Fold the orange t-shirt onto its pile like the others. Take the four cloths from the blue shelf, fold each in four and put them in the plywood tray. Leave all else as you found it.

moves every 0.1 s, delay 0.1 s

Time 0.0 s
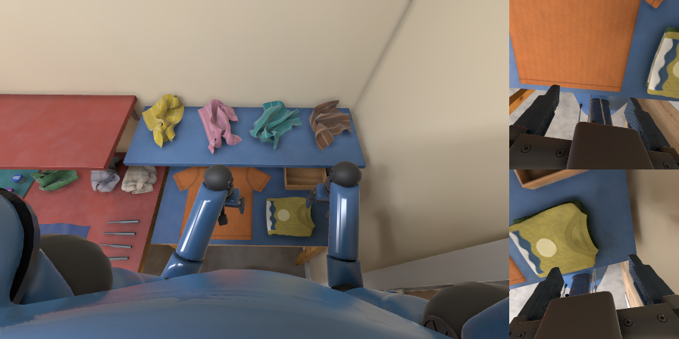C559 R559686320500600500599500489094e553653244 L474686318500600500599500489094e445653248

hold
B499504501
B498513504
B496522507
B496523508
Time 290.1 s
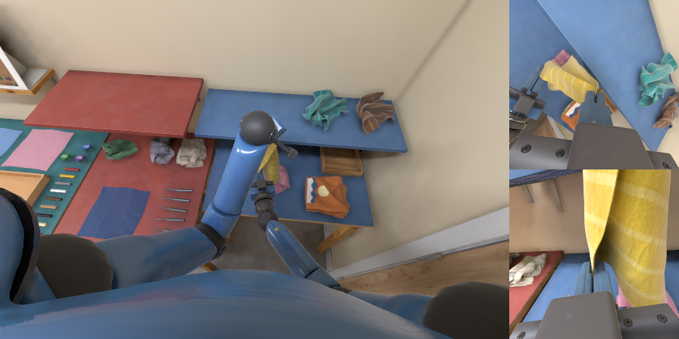C559 R501691362486517598599500514006e550653242 L512636359521581555574450545002e467645280

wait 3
R503500493499500499500 L497499501501500500500
R507500485497500497500 L494500502501500499500
R510499477496499495500 L491500503501500498500
R513498471495499494500 L488499504502500497500
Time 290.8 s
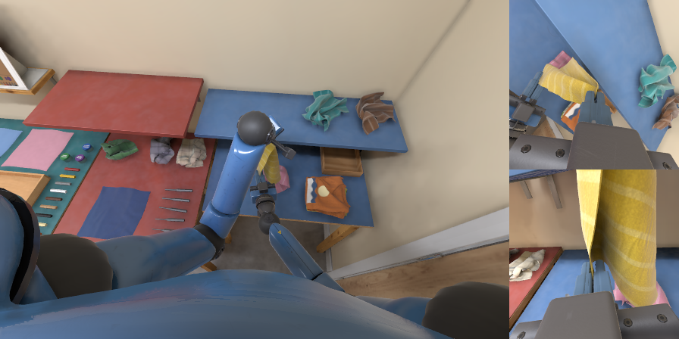C559 R503691358487521597599497514006e552653239 L511637360522580556573449545002e466645280

R513494469494498492500 L486499505502500496500
R510488472495496489500 L485499505502499495500
R507479482497494487500 L484498505501499494500
R505471492499494486500 L482497505501499493500
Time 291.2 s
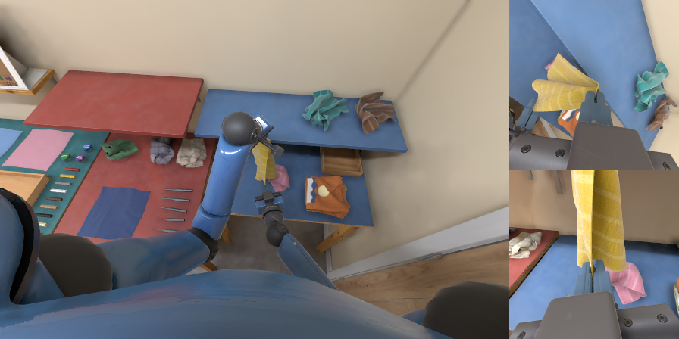C559 R508687346486531594597485520006e560652227 L504636363527577558569443544002e462647279

R507469498500494484500 L482496505501499493500
R510472500500494484500 L483495503500499493500
R513475500500495484500 L484494502500499493500
R515477500500495483500 L486493501500499493500
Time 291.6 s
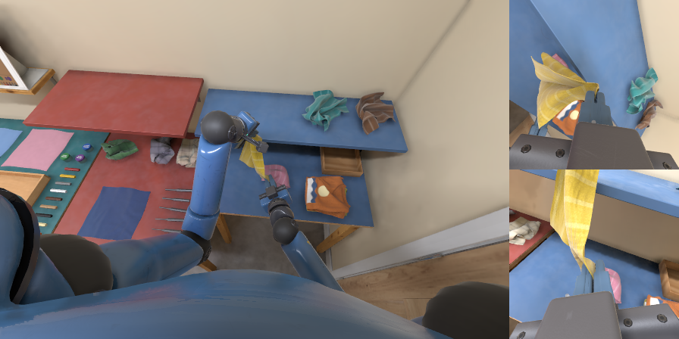C559 R513673344485535592587461529006e562651221 L496634364535573559561434545002e456648277

R515479499500494483500 L487493501500500493500
R515481498499494484500 L487494501500500492500
R513483498499494484500 L487494500500499492500
R511485498500494484500 L488494500500499493500
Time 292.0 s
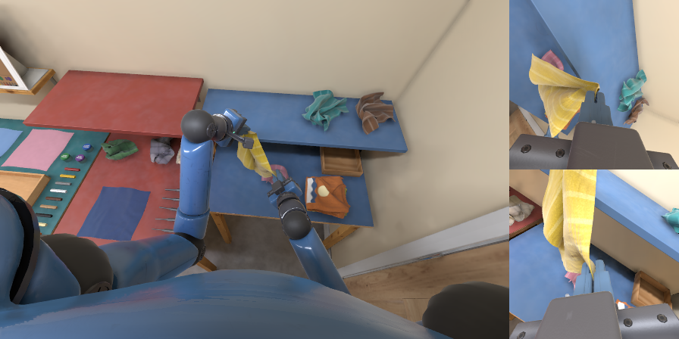C559 R518665344486540591574444536006e562651219 L491632365543569559554428545002e453649277

R510487497500494484500 L489494500499500494500
R509488496500494484500 L489494500499500494500
R507487497500494484500 L489494501499500493500
R506485499500495484500 L488494501499500493500
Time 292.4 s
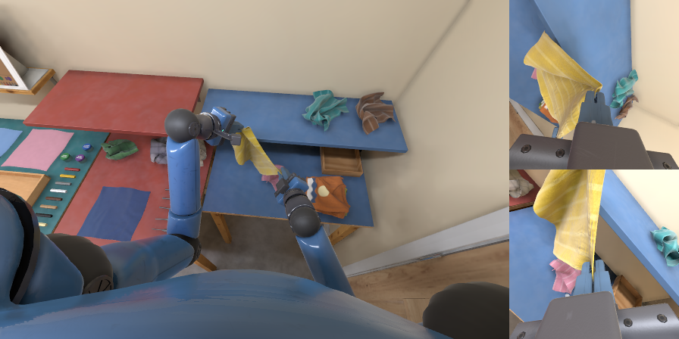C559 R523658342487544589552426543006e561651218 L485629365550564558545424546002e449649276

R505479503500495484500 L486492501499501492500
R503473506501495485500 L485490502499501491500
R501470509501496486500 L484489502499501491500
R500469511501496488500 L484489502498501492500
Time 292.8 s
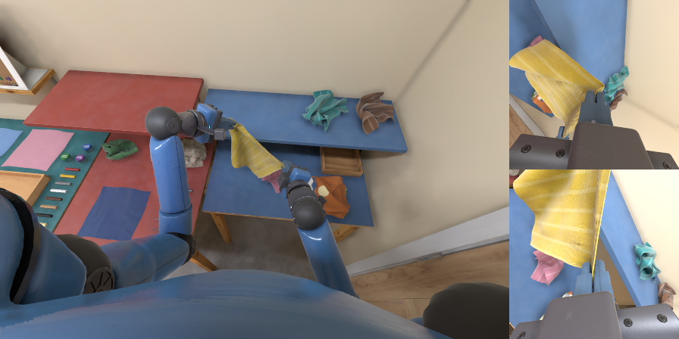C559 R524649344490545589533417545006e559652222 L480625365558559556537420547002e446649277

R500467511502496490500 L485489502498500492500
R500467511502497491500 L487489501499501492500
R499467511501497491500 L487488500499501492500
R498467512501497491500 L487487500498501492500
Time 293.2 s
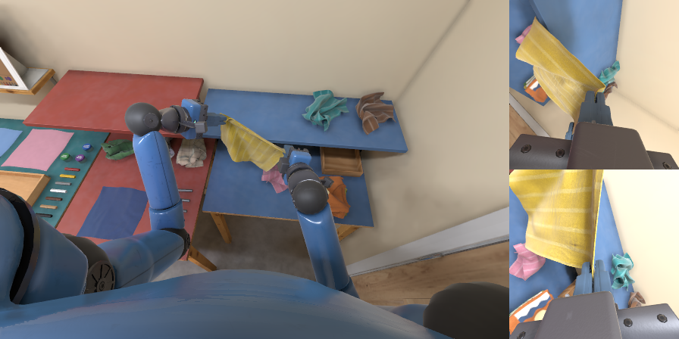C559 R524633350493545589515412545006e553653237 L473620365568552552526417549002e441648280

R498468513500497491500 L489486500498502491500
R498468514499497492500 L490486501497503491500
R498469516499497493500 L492487502496502492500
R499471517499497494500 L494489504496502494500
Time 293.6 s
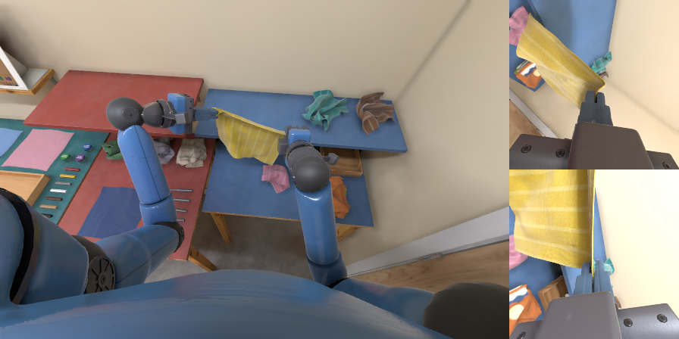C559 R523619356494546589501411546006e546651255 L469614365576545547517416552002e437646284

R500477514 L496491504497502495500
R501484510500499498500 L498494502497501497500
R501491504 L499496500
R500496500
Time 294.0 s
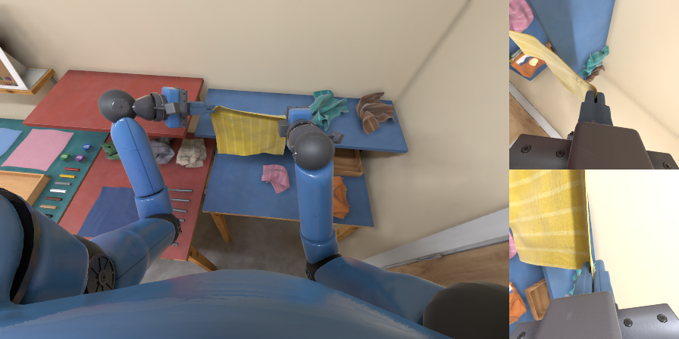C559 R523611361494547588497412547006e543648264 L468611366579543544514418555002e436644287

R500499499
L499500500
L499500500500500499500
hold
